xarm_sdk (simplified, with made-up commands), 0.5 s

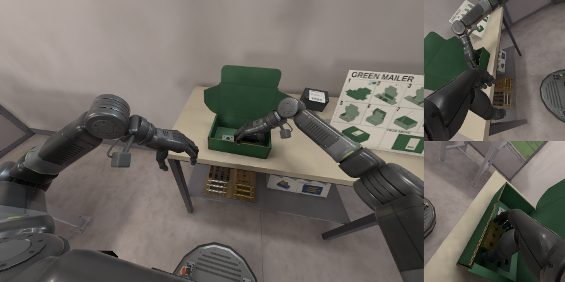R 537 -36 902, 0 1 -100, 0 100 1, 83, tips 15 -1 124, 21 97 126, 4 97 126, -13 92 122, -28 92 108. L 317 178 1006, -1 -1 -100, -52 86 -1, 69, tips 15 -5 124, 21 -88 125, 4 -89 126, -12 -89 122, -27 -91 109. Base. Head 13 45. Camera 91 20 1384, 66 16 -73, 23 -97 -1
right.set_servo_cartesian([537.3, -36.1, 901.9, 179.5, 0.0, 179.7])
right.set_gripper_position(735)
right.move_thumb(15.2, -0.8, 124.5)
right.move_index(21.2, 97.3, 125.5)
right.move_middle(3.6, 97.2, 125.5)
right.move_ring(-12.8, 92.0, 122.3)
right.move_little(-27.8, 92.1, 108.1)
left.set_servo_cartesian([316.7, 177.6, 1006.0, -179.7, -0.8, -148.9])
left.set_gripper_position(608)
left.move_thumb(14.7, -4.8, 124.4)
left.move_index(21.0, -88.0, 125.4)
left.move_middle(4.3, -88.9, 125.8)
left.move_ring(-12.0, -88.7, 121.6)
left.move_little(-27.4, -90.5, 108.7)
base.move(0.0, 0.0, 0.0)
head.move(13.1, 44.8)

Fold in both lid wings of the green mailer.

right.set_servo_cartesian([537.2, -37.2, 965.6, 179.6, 0.1, 179.8])
right.set_gripper_position(730)
right.move_thumb(15.3, -2.4, 124.3)
right.move_index(21.2, 96.3, 125.5)
right.move_middle(3.6, 95.4, 125.5)
right.move_ring(-12.8, 96.9, 121.3)
right.move_little(-27.8, 95.8, 106.9)
left.set_servo_cartesian([316.5, 177.8, 1006.1, -179.7, -0.7, -148.9])
left.set_gripper_position(606)
left.move_thumb(14.8, -4.2, 124.4)
left.move_index(21.0, -87.8, 125.4)
left.move_middle(4.3, -88.7, 125.8)
left.move_ring(-12.0, -89.1, 121.6)
left.move_little(-27.5, -90.1, 109.2)
base.move(0.0, 0.1, 0.0)
